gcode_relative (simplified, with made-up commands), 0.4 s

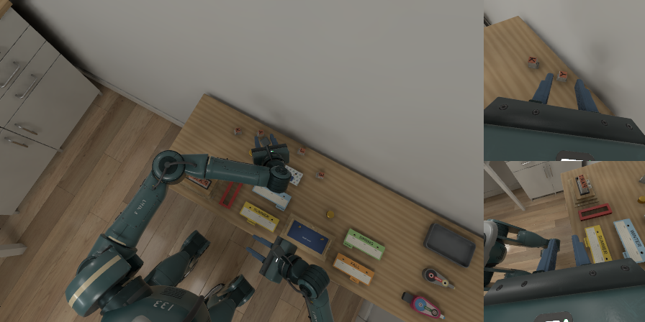R 361 -9 127, -19 74 -64, 97 26 0, 29. L 633 197 76, 46 62 -64, 80 -60 0, 42. Base. Camera 379 63 1014, 15 14 -98, 69 -72 0

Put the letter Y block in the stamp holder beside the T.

T2 G91 G1 X1.6 Y0.5 Z-4.5 A0.1 B0.0 C1.1 S41.8
